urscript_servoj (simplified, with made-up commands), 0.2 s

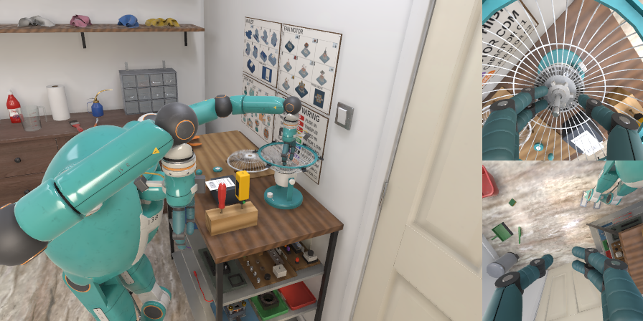R joints 114 96 -63 105 119 -116 -59, 362 -360 387, 0 -1 -100, -20 98 -1, 28, tips 0 -23 146, 12 22 147, -12 22 146. L joints 90 74 -63 69 -87 98 -86, 552 420 203, 0 1 -100, -23 -97 -1, 45, tips 0 32 145, 12 -30 146, -12 -30 147. Torso joints 463. Base. Camera 548 -871 821, -13 89 -44, 99 16 3
right: servoj([1.9979, 1.6764, -1.1013, 1.8261, 2.0724, -2.0207, -1.0304])
right: rq_move(199)
right: set_thumb([0.000, -0.023, 0.146])
right: set_index([0.012, 0.022, 0.147])
right: set_middle([-0.012, 0.022, 0.146])
left: servoj([1.5739, 1.2834, -1.1051, 1.2112, -1.5102, 1.7141, -1.5072])
left: rq_move(164)
left: set_thumb([0.000, 0.032, 0.145])
left: set_index([0.012, -0.030, 0.146])
left: set_middle([-0.012, -0.030, 0.147])
set_torso([0.463])
set_base([0.000, 0.000, 0.0000])

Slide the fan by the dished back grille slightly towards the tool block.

right: set_index([0.012, 0.023, 0.147])
left: servoj([1.5771, 1.2839, -1.1047, 1.2094, -1.5095, 1.7184, -1.5088])
left: rq_move(162)
left: set_index([0.012, -0.032, 0.147])
left: set_middle([-0.012, -0.031, 0.146])
set_base([0.000, 0.000, 0.0001])
